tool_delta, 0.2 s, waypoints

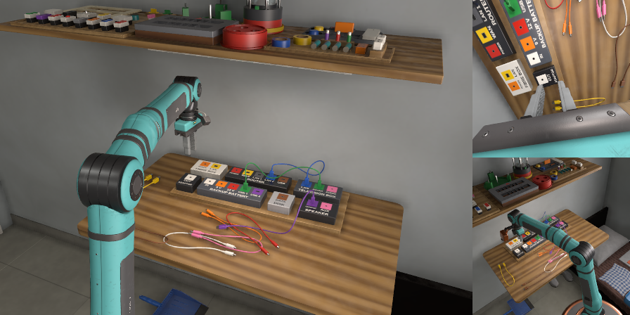R -160 665 1281, 1 100 0, -44 0 -90, 28. Base. Camera 864, 0 48 88, 100 -1 0

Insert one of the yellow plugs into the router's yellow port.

R439509514500499447500 B500500500
